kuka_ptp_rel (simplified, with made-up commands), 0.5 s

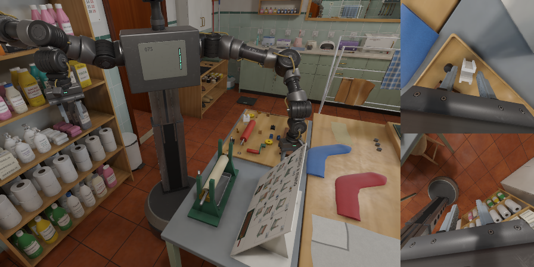R joints 143 62 -128 140 -80 22 -38, 348 -389 1231, 1 0 -100, 34 -94 1, 42. L joints 79 54 -123 74 -48 5 -80, 483 530 889, 0 0 -100, -22 -98 0, 45. Torso joints 903. Base. Camera 1167 -119 1614, -80 22 -55, 28 96 -3

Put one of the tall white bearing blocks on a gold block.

L: PTP_REL {A1 -0.07, A2 -0.03, A3 0.12, A4 -0.11, A5 -0.15, A6 0.07, A7 0.40}
L: GRIP(0.5)
